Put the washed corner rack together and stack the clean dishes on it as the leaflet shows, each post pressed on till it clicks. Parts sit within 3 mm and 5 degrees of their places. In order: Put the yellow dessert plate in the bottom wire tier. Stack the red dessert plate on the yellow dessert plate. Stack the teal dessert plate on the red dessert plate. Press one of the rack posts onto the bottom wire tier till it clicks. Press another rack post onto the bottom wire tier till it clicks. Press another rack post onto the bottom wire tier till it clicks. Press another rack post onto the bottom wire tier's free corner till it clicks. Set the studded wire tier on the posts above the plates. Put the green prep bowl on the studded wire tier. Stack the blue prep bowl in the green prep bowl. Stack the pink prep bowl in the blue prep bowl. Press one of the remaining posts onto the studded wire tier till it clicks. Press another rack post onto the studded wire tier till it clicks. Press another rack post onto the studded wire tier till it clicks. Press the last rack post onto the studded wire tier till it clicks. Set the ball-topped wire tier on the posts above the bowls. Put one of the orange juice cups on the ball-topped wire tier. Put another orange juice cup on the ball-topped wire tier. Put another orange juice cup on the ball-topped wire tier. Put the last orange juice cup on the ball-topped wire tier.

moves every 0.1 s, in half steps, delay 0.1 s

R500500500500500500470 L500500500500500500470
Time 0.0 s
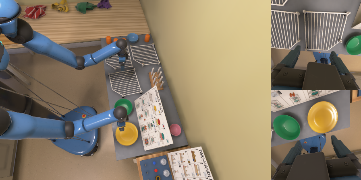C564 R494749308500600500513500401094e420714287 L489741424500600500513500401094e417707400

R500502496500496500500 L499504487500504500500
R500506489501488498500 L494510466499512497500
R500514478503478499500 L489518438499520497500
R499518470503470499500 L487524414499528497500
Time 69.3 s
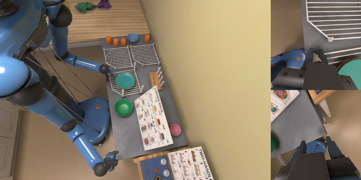C564 R488778254529592526491529405064e417720298 L458786437503587550600499496019e380715422

L500520502
L500518502
L500508502
L500496502
L500494502
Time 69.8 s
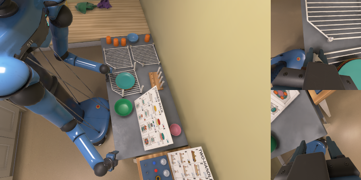C564 R488778255529592526491529405064e417720298 L458786437503587550600499495019e380715422

hold
hold
hold
L498496500500500500513
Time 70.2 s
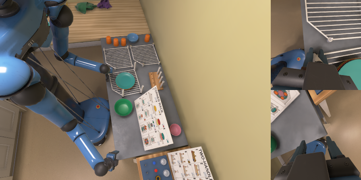C564 R488778255529592526491529405064e417720298 L458786437503587550600500495019e380715422

hold
hold
hold
hold
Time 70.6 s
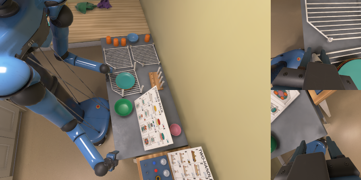C564 R488778255528592526491529405064e417720298 L458785437503587550600500495032e380715422

hold
L502496500
L502478500
L500454500
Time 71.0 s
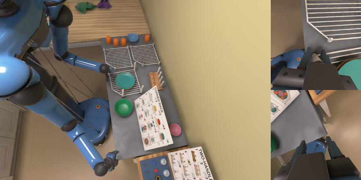C564 R488778255529592526491529405064e417720298 L458784438503587550600500495032e380714422

L498426500
L498408500
L500418500
L500442500
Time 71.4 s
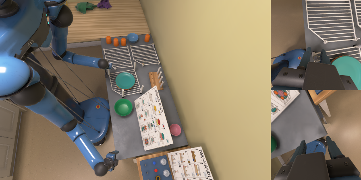C564 R488778255529592526491529405064e417720298 L457767437503587550600499495032e377713423

L500470500
hold
hold
hold
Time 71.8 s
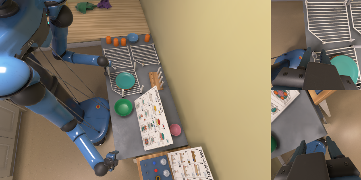C564 R488778255529592526491529405064e417720298 L457762437503587550600500495032e377713423

hold
B499505502
B498514506
L499500504 B496523510
B494531514
